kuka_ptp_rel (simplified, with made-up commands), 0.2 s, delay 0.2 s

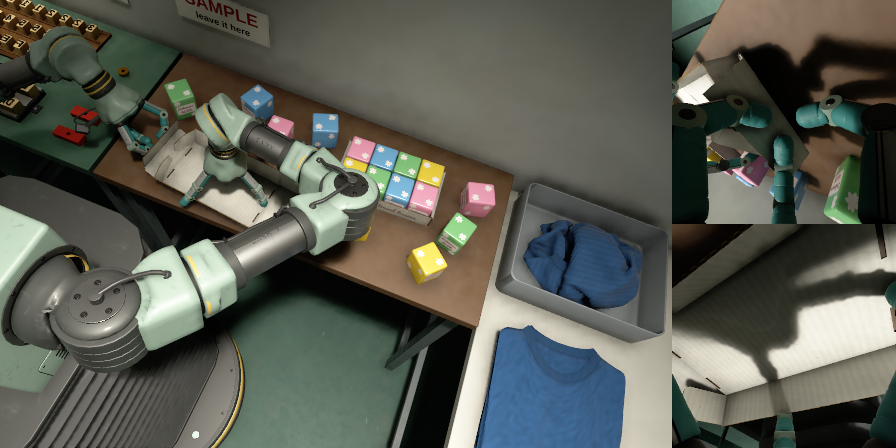R joints 78 38 -93 115 -132 95 25, 431 -129 23, 1 9 -100, -91 -41 -5, 142, tips 0 -103 132, 79 46 139, -89 52 135. L joints 49 34 -52 107 -130 99 113, 449 60 41, -6 -55 -83, 8 83 -55, 24, tips 0 20 132, 17 -10 132, -17 -10 133. Torso joints 394. Base. Camera 5 -469 907, 44 8 -90, 36 -93 9

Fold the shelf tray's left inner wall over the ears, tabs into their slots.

R: PTP_REL {A1 -0.52, A2 0.43, A3 0.46, A4 -0.01, A5 0.35, A6 -0.79, A7 -0.28}
R: SET_thumb({thumb_x 0.0, thumb_y 1.4, thumb_z 0.6})
R: SET_index({index_x -1.2, index_y -0.8, index_z 0.4})
R: SET_middle({middle_x 0.2, middle_y -0.9, middle_z -0.2})
L: PTP_REL {A1 -0.11, A2 -0.71, A3 -0.03, A4 -0.10, A5 -0.20, A6 -0.23, A7 0.47}
L: GRIP(24.4)
